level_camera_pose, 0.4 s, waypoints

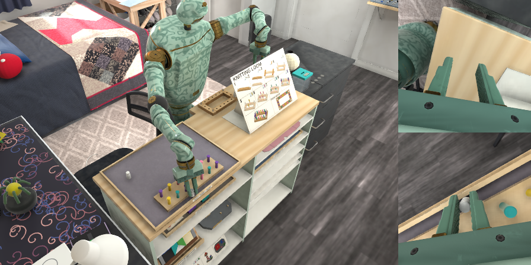R -44 1003 758, 15 94 -31, -90 0 -45, 17. L 337 949 1663, 0 100 1, 78 0 -63, 36. Base. Camera 1050, -1 67 74, 100 2 0
R489751440515594469410500455017 L584737666500600501578500437036 B500500500

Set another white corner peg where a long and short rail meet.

R490737447519594470416500445007
